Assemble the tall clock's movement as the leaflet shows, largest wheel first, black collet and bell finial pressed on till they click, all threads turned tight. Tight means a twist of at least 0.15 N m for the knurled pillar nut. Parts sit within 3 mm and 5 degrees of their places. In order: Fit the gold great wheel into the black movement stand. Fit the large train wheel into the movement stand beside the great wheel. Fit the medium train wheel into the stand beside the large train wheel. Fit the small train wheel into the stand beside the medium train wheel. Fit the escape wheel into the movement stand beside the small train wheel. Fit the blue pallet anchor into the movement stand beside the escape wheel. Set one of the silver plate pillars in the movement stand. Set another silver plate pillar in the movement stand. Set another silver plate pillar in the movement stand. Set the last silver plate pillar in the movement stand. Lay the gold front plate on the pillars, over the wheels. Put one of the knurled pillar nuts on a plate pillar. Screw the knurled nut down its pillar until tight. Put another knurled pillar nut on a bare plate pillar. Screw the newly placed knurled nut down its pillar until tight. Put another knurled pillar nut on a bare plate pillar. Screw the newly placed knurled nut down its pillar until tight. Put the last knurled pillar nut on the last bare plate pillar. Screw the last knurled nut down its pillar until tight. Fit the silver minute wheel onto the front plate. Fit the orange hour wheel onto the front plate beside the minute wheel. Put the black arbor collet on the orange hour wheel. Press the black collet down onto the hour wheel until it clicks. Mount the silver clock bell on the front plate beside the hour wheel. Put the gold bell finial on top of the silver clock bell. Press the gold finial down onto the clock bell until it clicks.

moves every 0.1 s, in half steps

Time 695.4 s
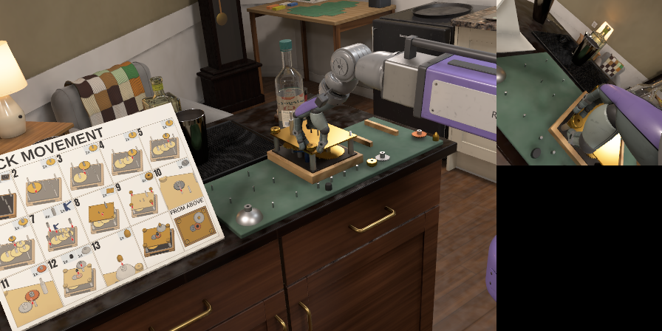C527 R522626515502600499422502563030t515525622i524570623m506570622r491531578l482532570e560577479

R504496503499380504500t500505500i500497500m500496500
R504496503499380504500t500505500i500497500
R502498500497380504500t500504500i500497500m500496500
R502496500497404504500t500501500i500497500m500496500
R502496502498448502500t499499500i500497500
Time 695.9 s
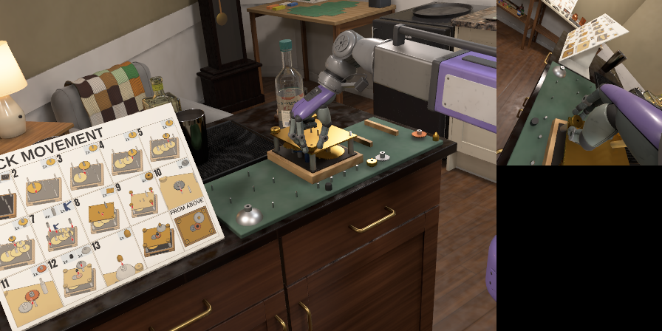C527 R522626515500600500403500476021t516529622i524565623m506564623r491531578l482532570e562577503

R502498500498508502500t500504499i499500500m500499500
R502498498500566500500t501513496i499497499m500497498r500499497l501500498
R505498497500604500500t501519494i499494499m499493497r500499496l502499496
R503496496500620500500t502519493i499493498m499492496r500499496
R502496498500622500500t503518493i499492498m499491496r500499496l502500496
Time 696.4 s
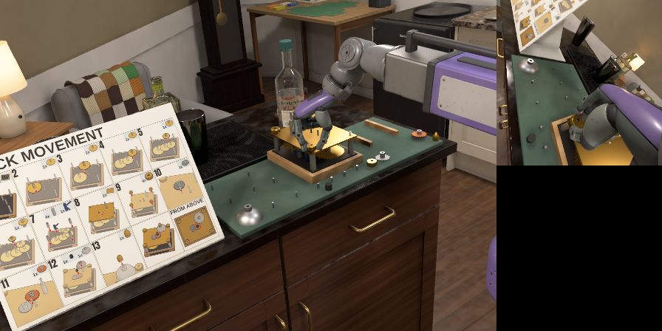C527 R522626515501600498409501542017t514532622i523564623m506564622r491530575l483531566e564578490

R500496498502622500500t504518493i499491497m500490496r500499496l502500496
R500496498504620501500i499491498r500499496l501499496
R500496498504620499500r500499496l501499496
R500496500502620498500r500499496l500499496
R500496500502622498500r500499496
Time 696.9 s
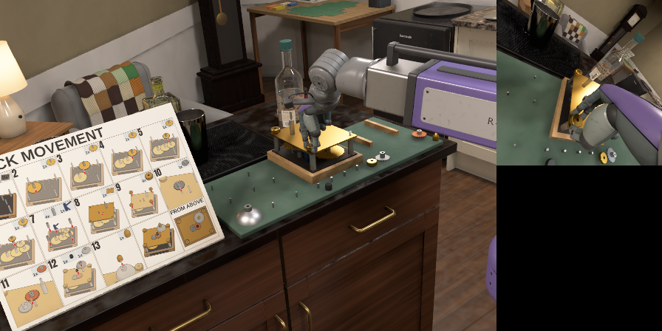C527 R522626515500600498490502600017t515532622i524564623m506563622r492529569l483530559e550578472

R500496500502622498500r500499496l500501498
R500496500502622498500r500500496
R502496500500622498500
R502496500500620498500
R502496500501594496500r500500497l501500500
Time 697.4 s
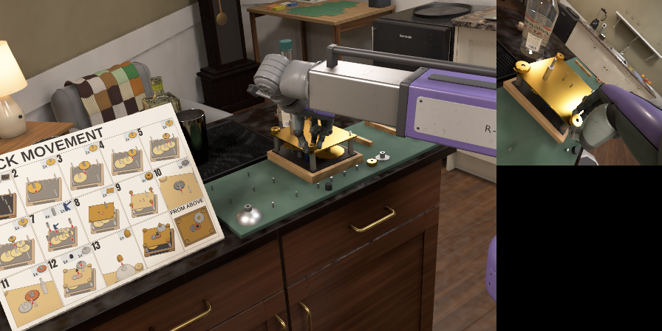C527 R522626515499600500581501559017t515532622i524564623m506563622r492529566l483531557e524577478

R502496500499550496500
Rt501510497i499495499m500495499r500500499
R504496501498500500500t501500500i500501500m500499500r500500501l500500501
Rt500499500m500501500
R502496500i500501500
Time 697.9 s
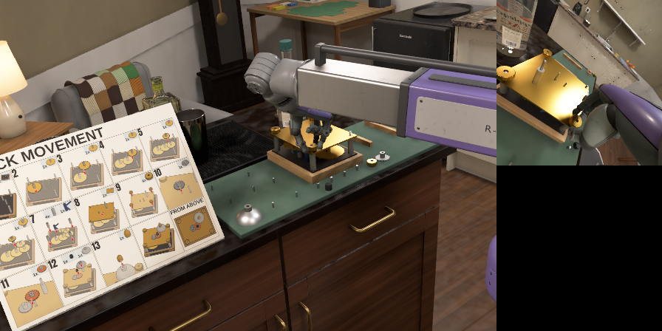C527 R522626515500600499587500549021t515529622i524565623m506564622r492528566l483531557e520577483

Rt500500499i500501500m500501499
Ri500502500m500502500
Rt500497500i500504500m500504500
Ri500502500
R502498498500492500500m500502500
R502498498500454500500t500498500i500501500m500501500r499501505l500499504
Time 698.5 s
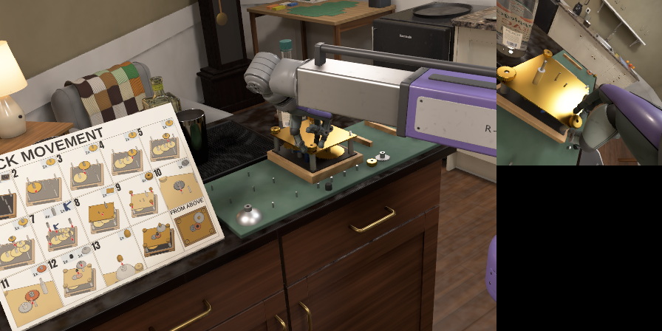C527 R522626515500600499586500551027t515526622i524568623m506568622r492528566l483531557e520577483

R502498498500412500500m500501500r499501506l499501509
R504498499500386502500r500501504l499501506
R504498499502380502500i500501500m500501500r500501503l500501504
R504498499502380502500r500501503l500501502
R502496498502380502500r500501503l500501502
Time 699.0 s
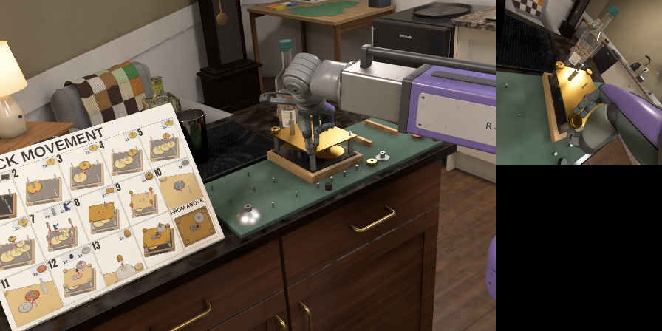C527 R522626515501600499514501599030t515525622i524570623m506570622r492530574l482531565e540578472

R502496498501382504500r500501503l500501502
R504496499501380504500r500501503l500501505
R504496501501380504500
R504496501499380504500t500501500
R504498503499382504500t500505500i500497500m500496500
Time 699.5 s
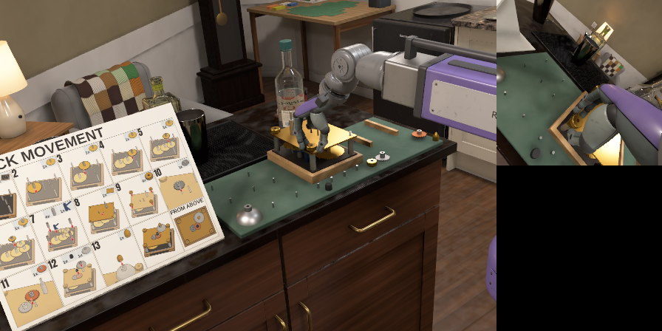C527 R522626515502600500422501563030t515525622i524570623m506570622r492531578l482532570e561578481

R502498502499380504500
R502496500499380504500t500504500i500497500
R502496500498386502500t500504500i500497500m500496500
R502496500498426502500t500499500i500497500
R502496500498474502500i500496500m500501500
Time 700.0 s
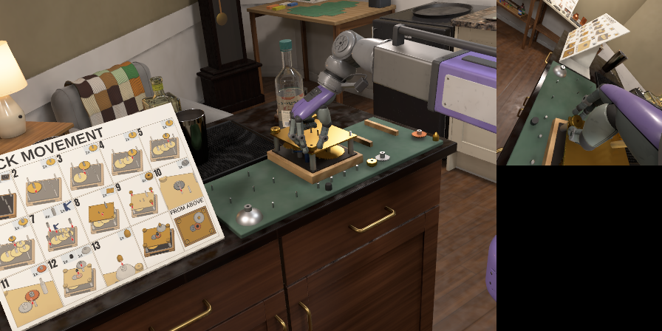C527 R522626515501600501403501476021t516529622i524565623m506564623r492531578l482533570e561577504

R504496499498540502500t500508498i499499500m500499500r500500499
R504498499498588500500t501516495i499496499m500495498r500499496l501499497
R502498498500614500500t501519494i499493498m499492497
R500498498502620500500t503518493i499491497m499491496r500499496l502499496
R500496498502620500500t503517494r500499496l502499496
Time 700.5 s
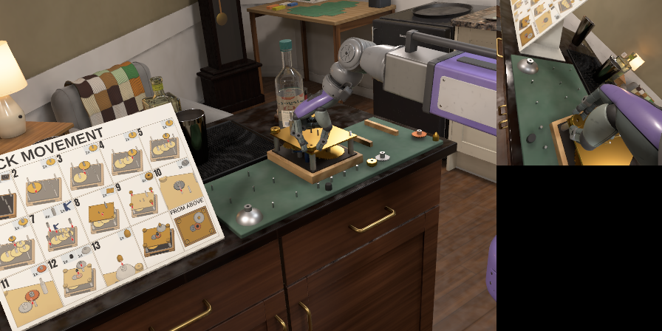C527 R522626515501600499409501542017t514532621i524564622m506564622r492531575l483531567e563578487

R500496498502620500500m500492497r500499496l502500496
R500496498502620500500r500499496l501499496
R502496500504622501500r500499496l500499496
R502496500502622498500
R502496500502622498500r500499496l500500497
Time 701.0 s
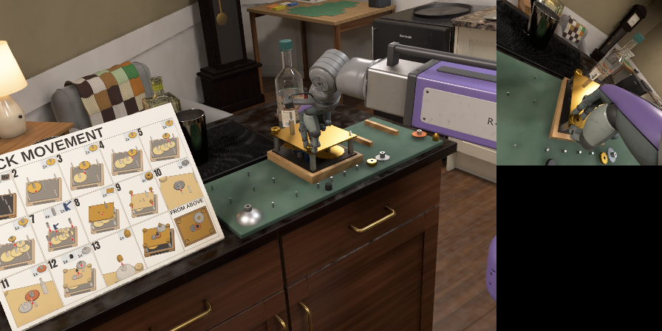C527 R522626515499600498491502600017t515532621i524564622m506564622r492529570l483530560e547578471

R502496500502622498500
R502496500503622496500r500499496
R502496500501620496500r500500496l500501499
R502496500498614498500
R502496500498574498500
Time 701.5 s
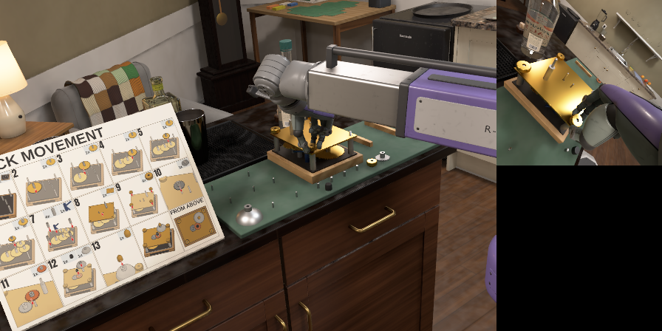C527 R522626515499600500581501559017t515532622i524564622m506563622r492528565l483531557e522577480

Rt502513496i499494499m500495498
Rt501504499i500498500m500498500r500500499
R504496501500498498500t501500500i500501500m500501500r500500501
Rt500499500
Ri500501500
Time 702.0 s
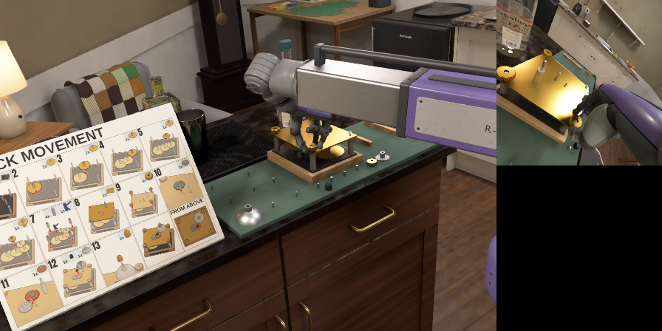C527 R522626515500600500587500549020t515529622i524565622m506564622r492528566l483531557e519577483

Rt500500499i500502500m500501500
Rt500498499i500504500m500503500
Ri500502500m500503500
hold
R502498498500476502500t500498500m500502500r500500503l500500502
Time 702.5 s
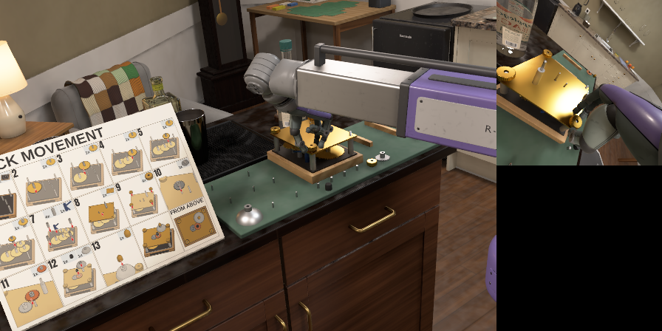C527 R522626515500600500586500550026t515527621i524568622m506567622r492528566l483531557e519577483

R502498498500432502500i500501500r500500505l500499506
R502498498500396502500m500502501r499502508l500499507
R503498496500382500500i500502501r499501504l500500506
R504496499502380500500r500501503l499502508
R504496499502380502500r500501503l499502505
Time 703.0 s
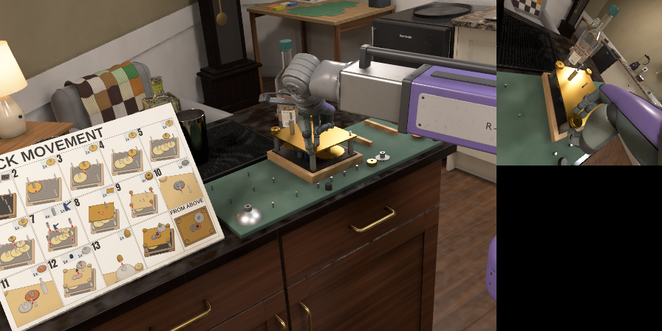C527 R522626515501600499514501599029t515526621i524570623m506570623r492530575l482531567e537578472

R504498499501380504500l500502504
R502498498501380504500r500501502
R502498500501380504500
R504498503499380504500m501502500l500500501
R504496503499380504500t500502500i500493499m501497500l500500501
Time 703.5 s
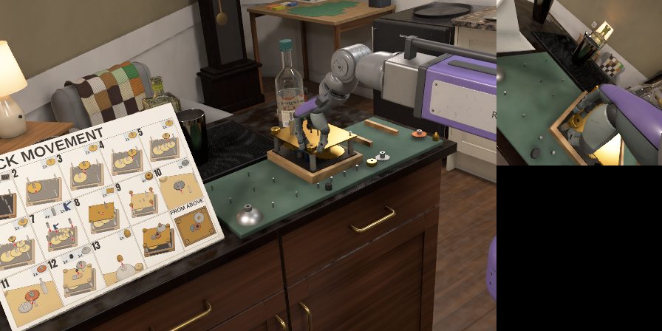C527 R522626515501600499422501563029t515526621i524569623m506569623r492531578l482532570e560578479

R502496500499380504500t500504500m500496500l500500501
R502496500499380504500t500504501
R502498500498380502500m500496500
R504496503498404502500t500499500i499500500m500499500
R504496501497446504500t501506498i499499500m500497499r500500499l501500500
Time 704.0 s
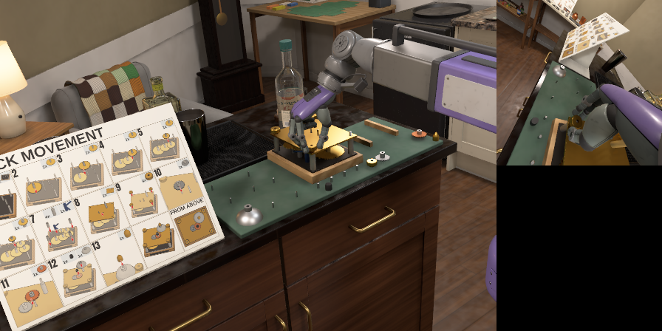C527 R522626515501600501403501476021t515528622i524564623m506564623r492531578l482532570e561577503

R504498501498508502500t501514495i499495499m500494498r500499496l501499497
R502498498498566500500t501519493i499491498m500491496l502499496
R503498496500604500500t501514495i499492498m499493497r500499496
R502496498502618500500t502515495m499493497r500499496l502500496
R502496498502620500500t503516495i498492498m499492497r500499496l501499496
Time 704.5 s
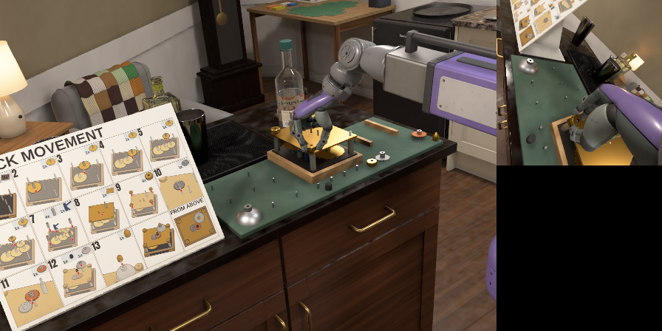C527 R522626515501600499409501542017t514531621i524563623m506563622r492530573l483531564e564578490

R502496498502620500500t503517495i498491498m500491497r500499496l501499496
R502496498502620500500t503517494r500499496l501499496
R500496498502622498500i498490497m500490496r500499496
R502498500502620498500r500499496l501500498
R502498500502622498500r500500496l500501498
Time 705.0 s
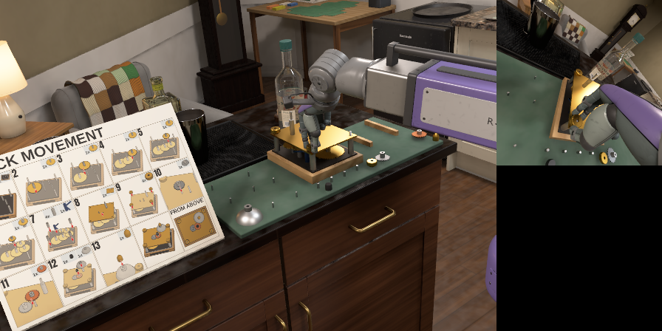C527 R522626515499600499490501600017t514532621i524563622m506563622r492528567l484530559e550578472

R502496500502620498500
R502496500501622496500
R502496500501620496500m500491497r499500497l500501499
R502496500500622498500
R502496498500596498500
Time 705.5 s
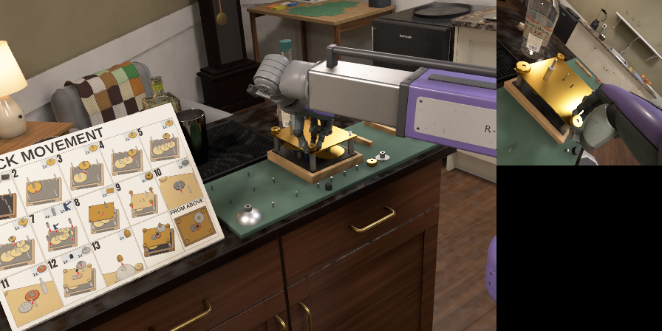C527 R522626515499600500581501559017t513531621i523563622m506563623r492528564l483531556e524577478

R502496498498552498500
R504496499498516498500t503509497i499495499m500495498
R504496499498500498500t501500500i500501500m500499500r500500501
Rt501500500m500501500
R502498498500498500500t501500500i500501500
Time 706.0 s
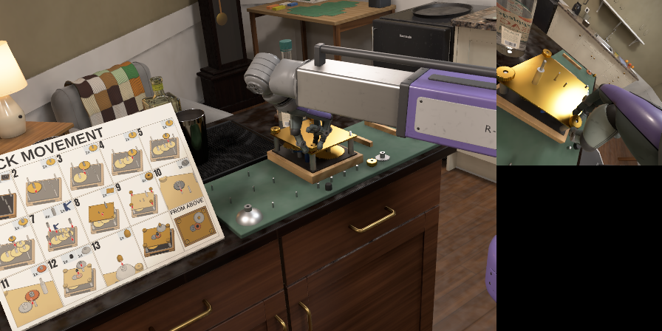C527 R522626515500600500587500549020t513529622i524564622m506564623r492528565l483531556e519577483

Ri500501500m500501500r500500499
Rt500500499i500501500m500502500r500500499
Rt500497500i500504500m500504500
Rt500497500i500503500
Rt500497500m500503500r500500501l500500502
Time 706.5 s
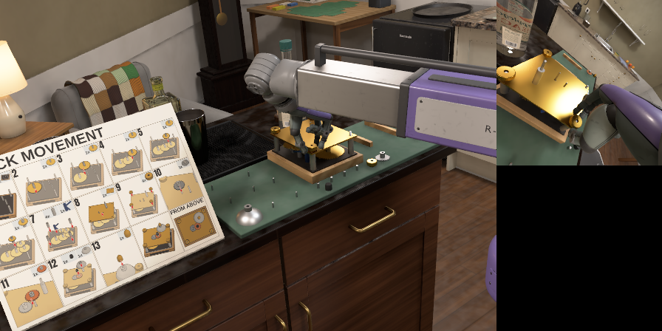C527 R522626515500600500587500549027t514526622i524568622m506568623r492528565l483531556e519577483

R500498498t501498500m500502500r500501505l500499505
R498498498500494500500t501499500i500501500r500501505l500499508
R500498500500464500500l500500506
R502498500500432500500i500501500r499502505
R504498499500412502500r499502505l500501502
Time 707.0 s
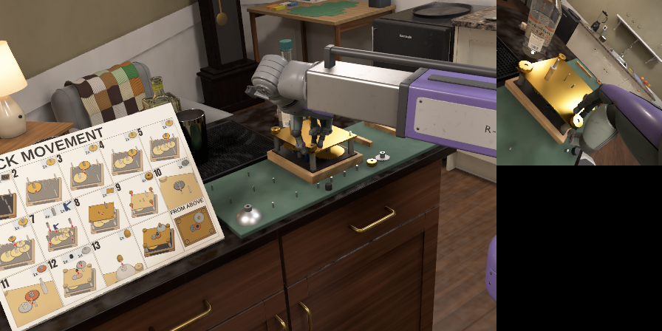C527 R521626515500600499568500573029t514525622i524569622m506570623r492530573l482531564e523578479

R502498498500408502500l500501502
R502498498502406502500i500501500r500501503l500501502
R502496498502412502500m500501500r500500503l500501506
R504496499502444502500r500500502l500501505
R504496501502476500500
